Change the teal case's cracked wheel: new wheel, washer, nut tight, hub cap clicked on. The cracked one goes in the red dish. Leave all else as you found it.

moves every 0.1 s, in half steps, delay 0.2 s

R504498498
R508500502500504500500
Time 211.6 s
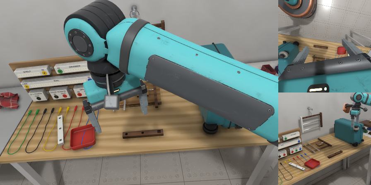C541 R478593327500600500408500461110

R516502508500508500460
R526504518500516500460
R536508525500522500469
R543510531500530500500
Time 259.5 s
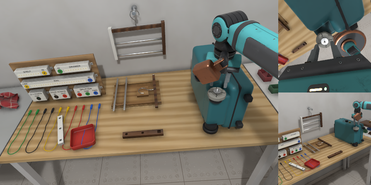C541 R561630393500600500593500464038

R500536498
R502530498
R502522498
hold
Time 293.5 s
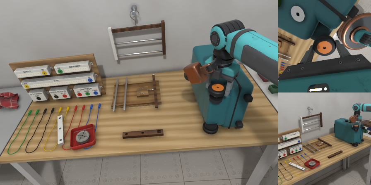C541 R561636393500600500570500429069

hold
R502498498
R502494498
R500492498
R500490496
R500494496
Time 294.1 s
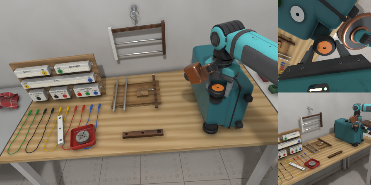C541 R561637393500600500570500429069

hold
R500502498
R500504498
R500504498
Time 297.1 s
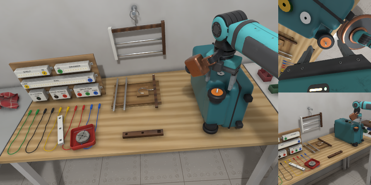C541 R562629397500600500572500431082

R540500587500474500467
R531500563500480500500
R519498538
R510498518
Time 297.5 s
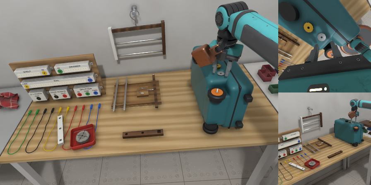C541 R569629413500600500582500442038

R504496506502498500500
hold
hold
hold
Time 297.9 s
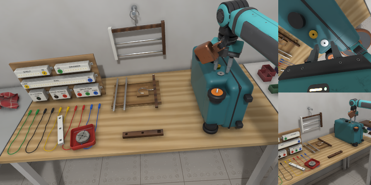C541 R571629416500600500584500445038

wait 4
R498498496
hold
hold
hold
R500504498
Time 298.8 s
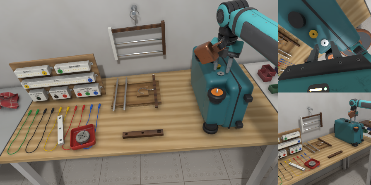C541 R571629416500600500584500446038

R500510498
R500518498
R500520498
R500518498
R500512498
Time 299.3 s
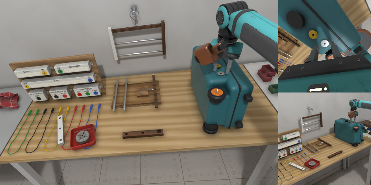C541 R571631416500600500584500446038

hold
hold
hold
R500498496500500500461
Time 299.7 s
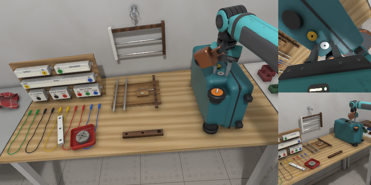C541 R571634416500600500584500446038

hold
hold
hold
R498494498
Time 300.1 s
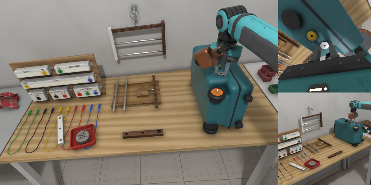C541 R571634416500600500584500446026

R498486498
R500478498
R500476498
R500480498
hold
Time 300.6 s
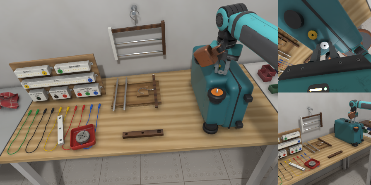C541 R571631416500600500584500446026

hold
hold
R496496488
R490498474
R479498448
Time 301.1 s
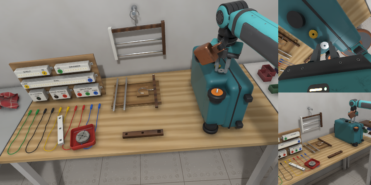C541 R571630416500600500584500446026

R469498427
R464498411
R462498409
R467502421
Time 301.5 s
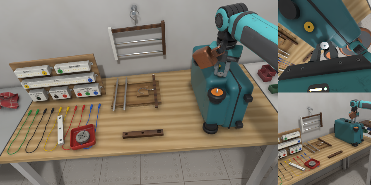C541 R568630409500600500584500445026

R475504440
R487508466
R494508484
R498510494
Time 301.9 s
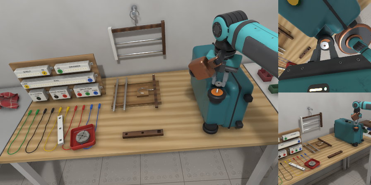C541 R562630395500600500584500445026

R500508498
R500508498
R502508498
hold
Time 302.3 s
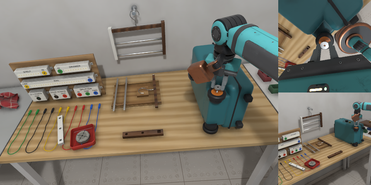C541 R561633393500600500584500446026

hold
R500500498
hold
hold
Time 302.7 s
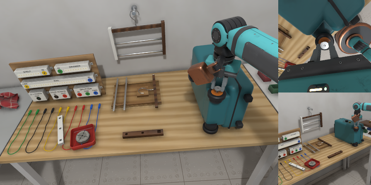C541 R561634393500600500584500446026

R500506498
R500512498
R500516498
R500514498
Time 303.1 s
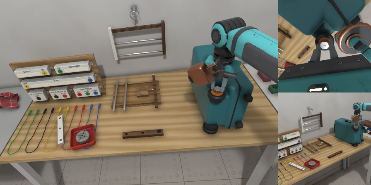C541 R561634393500600500584500446026

R502508498
hold
hold
hold
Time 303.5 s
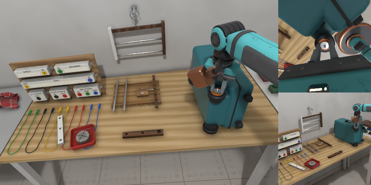C541 R561637393500600500584500446026

R500498498
R500498498500500500513
hold
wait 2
R500496498
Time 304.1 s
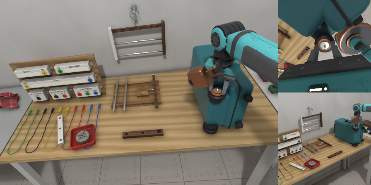C541 R561637393500600500584500446039

R500488498500498500500
R500474498500496500500
R502458498500492500500
R502446502500488500500
R506450516500486500500
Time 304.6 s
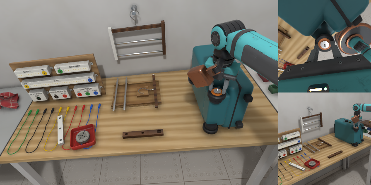C541 R561636393500600500584500446039

R511460538500482500500
R521478570500476498500
R528492599500468498500
R532498615500464500500
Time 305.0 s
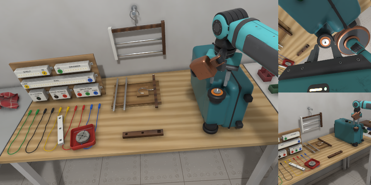C541 R561628395499600500588500452039

R534500615500464500500
R530500601502470500500
R526500583502478500500
R517500556502486500500
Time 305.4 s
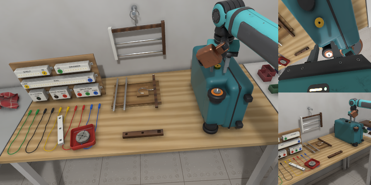C541 R567627415500600499596500473039

R511498536
R506498516
R502498506500498498500
hold
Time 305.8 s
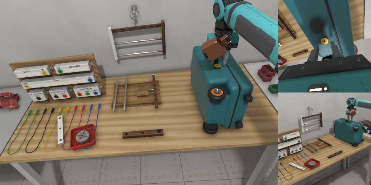C541 R571627427499600500599501483039

R498498498
hold
hold
R500504498
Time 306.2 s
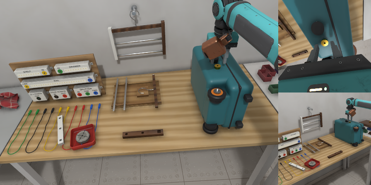C541 R571627428500600500599500484039

R500510498
R500522498
R500528498
R500526498
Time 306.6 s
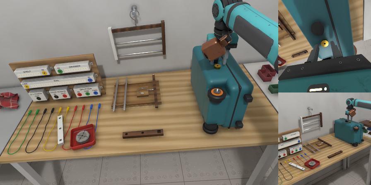C541 R571629429500600500599500484039

R500518498
hold
hold
hold
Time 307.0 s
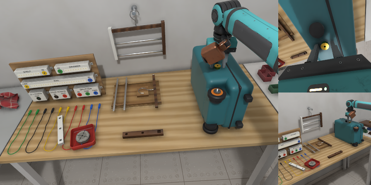C541 R571633429500600500599500484039

R500498498502500500461
hold
hold
hold
R498494498
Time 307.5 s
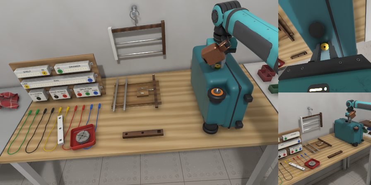C541 R571633429500600500599500484024

R498484498
R500478496
R500474496
R500480496
hold
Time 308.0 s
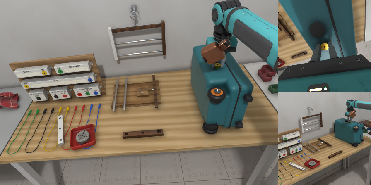C541 R571632429500600500599500484024

R500494498
hold
hold
R496496488
R492498474
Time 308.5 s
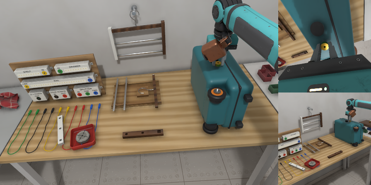C541 R571629428500600500599500484024

R485498450
R479496428
R474498402
R470498385
